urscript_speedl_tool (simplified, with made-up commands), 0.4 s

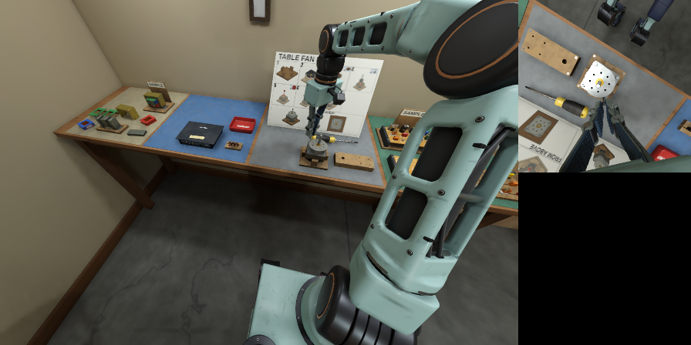R 196 417 538, 0 100 -1, -84 0 -54, 8. Base. Camera 522, 0 78 63, 100 0 0

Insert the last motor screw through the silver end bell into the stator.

speedl(in_tool([0.004, 0.000, 0.006, 0.01, -0.02, 0.00]), a=5)
rq_move(254)
set_base([0.000, 0.000, 0.000])
